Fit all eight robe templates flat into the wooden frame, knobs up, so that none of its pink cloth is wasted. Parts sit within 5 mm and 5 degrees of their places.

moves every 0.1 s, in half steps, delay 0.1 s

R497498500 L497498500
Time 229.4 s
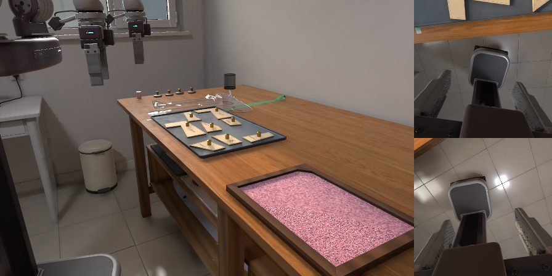C519 R432529442501600500518500402094e402409435 L440526519499600500518500402094e398412520

B501500497
B505500489
B510499478
B515499467
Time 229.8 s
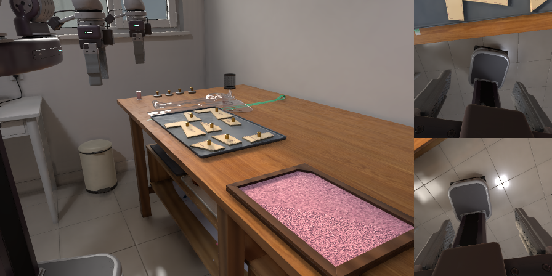C519 R432529440501600500515500401094e403409433 L443525516499600500514500401094e402412518

B520498457
B525497447
B528497438
B531497431
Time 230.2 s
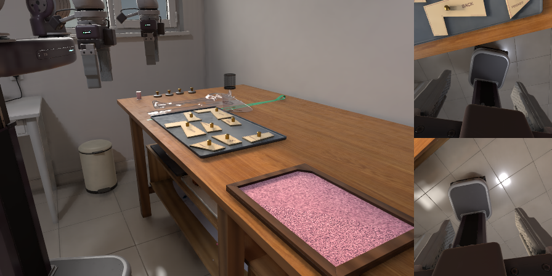C519 R437529428501600500500500400094e406409426 L458525502499600500500500400094e418412510

B534496426
B536495421
B537495418
B538495417
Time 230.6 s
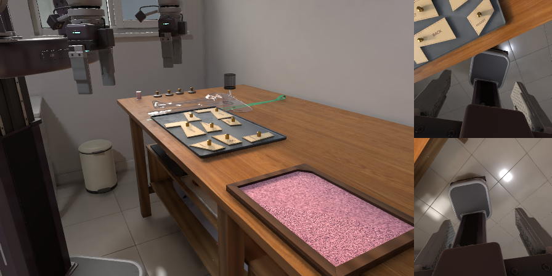C519 R440529410501600500478500403094e410409415 L477526477499600500477500403094e440412494

B538495418
B537495420
B534495424
B532496429
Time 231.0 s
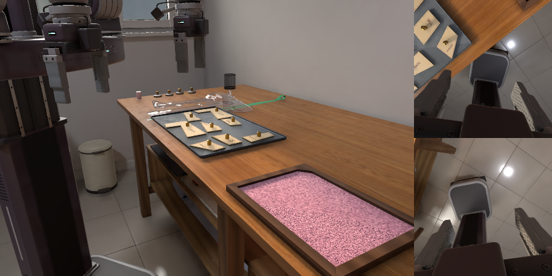C519 R439529391501600500456500410094e410409402 L491526447499600501456500410094e458412473

B530497435
B526497443
B522497452
B517498462
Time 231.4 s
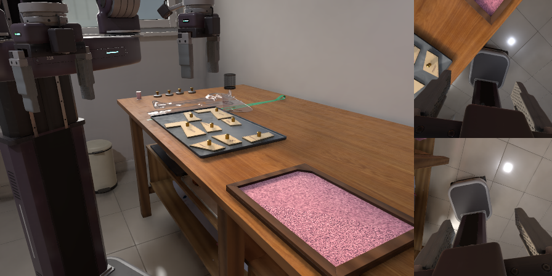C519 R435529377501600500441500419094e409409393 L496526424499600501441500419094e467412455

B512499472
B507500484
hold
hold
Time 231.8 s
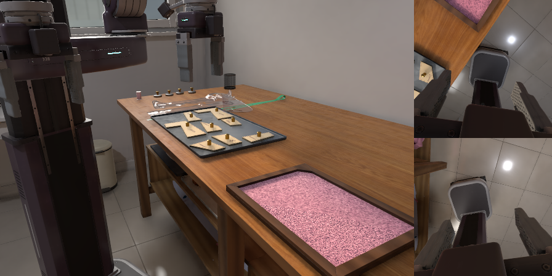C519 R433529373501600500437500422094e408409390 L496525416500600501437501422094e470412449

hold
hold
hold
L504502517500488500460
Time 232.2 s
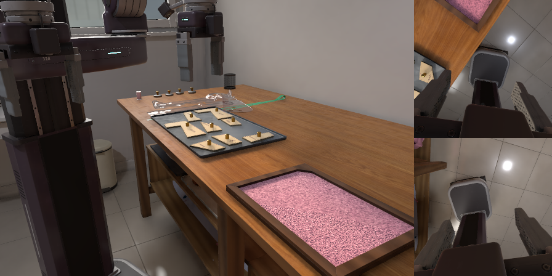C519 R433529373501600500437500422094e408409390 L497526417500600501437500422088e470412449

L510506539500474500460
L519514566500458500463
L527518586500446500500
L532522602500440500500
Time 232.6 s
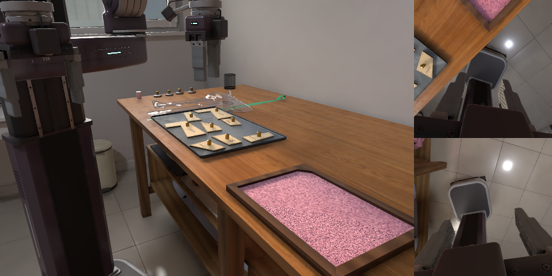C519 R433529373501600500437500422094e408409390 L500528429499600500460500408036e473412454

L534524609501440499500
L533526613501440499500
L531524612501440499500
L530524613501438499500
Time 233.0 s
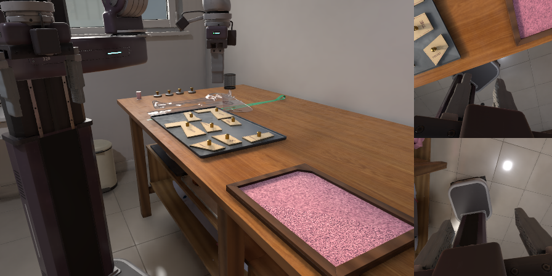C519 R433529373501600500437500422094e408409390 L507534451499600499503499400036e481413464

L527526613501440499500
L526526615503440500500
L526526615504440498500
L523526615504440498500
